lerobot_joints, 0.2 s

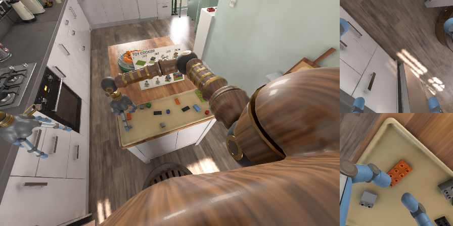R joints 15 79 -101 93 -101 80 1, 626 78 54, -1 0 -100, -19 -98 1, 32, tips 0 -25 163, 146 0 157, 0 26 163, -143 0 160. L joints 75 106 -112 110 98 -64 120, 579 504 162, 0 0 -100, 0 -100 0, 195, tips 0 110 179, 110 0 179, 0 -110 179, -110 0 179. Torso joints 436. Camera 100 -25 766, 48 -22 -85, -42 -91 0
{"right_j1.pos": 15.1, "right_j2.pos": 79.2, "right_j3.pos": -101.2, "right_j4.pos": 93.1, "right_j5.pos": -101.3, "right_j6.pos": 79.8, "right_j7.pos": 0.8, "right_grip.pos": 16, "right_thumb_x.pos": 0.0, "right_thumb_y.pos": -25.5, "right_thumb_z.pos": 163.0, "right_index_x.pos": 145.8, "right_index_y.pos": 0.0, "right_index_z.pos": 157.4, "right_middle_x.pos": -0.2, "right_middle_y.pos": 26.3, "right_middle_z.pos": 162.7, "right_ring_x.pos": -143.2, "right_ring_y.pos": -0.2, "right_ring_z.pos": 160.1, "left_j1.pos": 75.2, "left_j2.pos": 106.0, "left_j3.pos": -112.1, "left_j4.pos": 110.0, "left_j5.pos": 98.4, "left_j6.pos": -64.2, "left_j7.pos": 119.8, "left_grip.pos": 100, "left_thumb_x.pos": 0.0, "left_thumb_y.pos": 109.7, "left_thumb_z.pos": 178.8, "left_index_x.pos": 109.7, "left_index_y.pos": 0.0, "left_index_z.pos": 178.8, "left_middle_x.pos": 0.0, "left_middle_y.pos": -109.7, "left_middle_z.pos": 178.9, "left_ring_x.pos": -109.8, "left_ring_y.pos": 0.0, "left_ring_z.pos": 178.8, "t1.pos": 436.4}

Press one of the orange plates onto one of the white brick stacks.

{"right_j1.pos": 14.8, "right_j2.pos": 79.2, "right_j3.pos": -101.1, "right_j4.pos": 92.7, "right_j5.pos": -101.2, "right_j6.pos": 79.7, "right_j7.pos": 0.0, "right_grip.pos": 16, "right_thumb_x.pos": 0.0, "right_thumb_y.pos": -25.4, "right_thumb_z.pos": 162.9, "right_index_x.pos": 146.3, "right_index_y.pos": 0.0, "right_index_z.pos": 158.1, "right_middle_x.pos": -0.2, "right_middle_y.pos": 26.1, "right_middle_z.pos": 162.8, "right_ring_x.pos": -147.6, "right_ring_y.pos": -0.2, "right_ring_z.pos": 155.8, "left_j1.pos": 75.2, "left_j2.pos": 106.0, "left_j3.pos": -112.1, "left_j4.pos": 110.0, "left_j5.pos": 98.4, "left_j6.pos": -64.2, "left_j7.pos": 119.8, "left_grip.pos": 100, "left_thumb_x.pos": 0.0, "left_thumb_y.pos": 109.7, "left_thumb_z.pos": 178.8, "left_index_x.pos": 109.7, "left_index_y.pos": 0.0, "left_index_z.pos": 178.8, "left_middle_x.pos": 0.0, "left_middle_y.pos": -109.7, "left_middle_z.pos": 178.9, "left_ring_x.pos": -109.8, "left_ring_y.pos": 0.0, "left_ring_z.pos": 178.8, "t1.pos": 436.4}
